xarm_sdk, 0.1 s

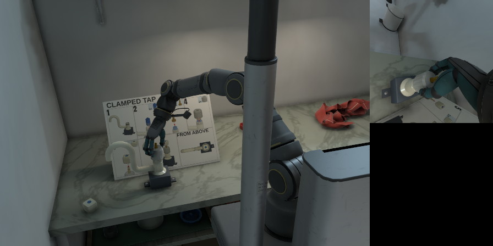R 426 314 142, 5 6 -100, -65 76 1, 39, tips 13 11 104, 20 63 105, 6 63 105. Base. Camera -541 378 742, 87 -16 -46, -20 -98 -6
arm.set_servo_cartesian([425.9, 314.4, 142.4, 179.5, 4.6, -139.2])
arm.set_gripper_position(412)
arm.move_thumb(12.9, 11.2, 104.4)
arm.move_index(19.9, 63.0, 105.4)
arm.move_middle(5.8, 62.7, 105.3)
base.move(0.0, 0.0, 0.0)

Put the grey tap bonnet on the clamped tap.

arm.set_servo_cartesian([426.1, 314.7, 137.4, 179.7, 4.7, -167.5])
arm.set_gripper_position(254)
arm.move_thumb(13.4, 24.0, 102.6)
arm.move_index(19.2, 55.2, 104.2)
arm.move_middle(5.8, 57.4, 104.1)
base.move(0.1, 0.0, 0.0)
